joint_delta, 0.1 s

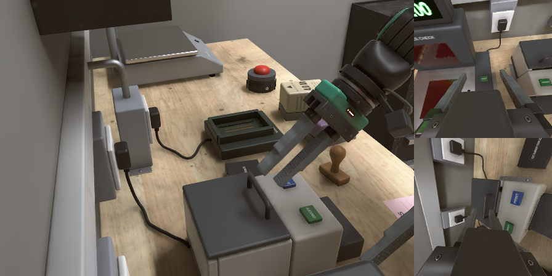R joints -32 13 78 -28 -53 131, 462 -22 168, 72 0 -69, -69 0 -72, 28. L joints 0 -2 100 0 -52 0, 432 199 177, 72 0 -70, 0 -100 0, 80. Torso joints 557. Camera 655 359 494, -21 -82 -53, -96 27 -4

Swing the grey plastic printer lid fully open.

R512520449501533502500
